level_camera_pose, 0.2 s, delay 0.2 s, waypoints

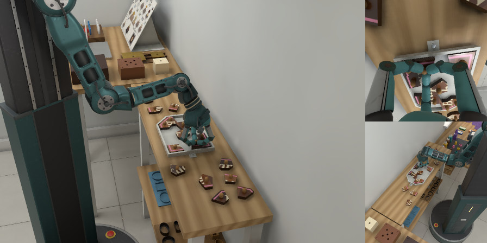R 67 834 1146, 0 100 0, -92 0 39, 8, tips 0 -15 136, 8 5 135, -10 6 136. Base. Camera 856, 1 54 84, 100 -3 0
R517709536500600500408500539008t500500500i500500500m500500500 B500500500

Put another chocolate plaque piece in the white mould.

R517711537500600500408500539000t500506497i497497497m506493494
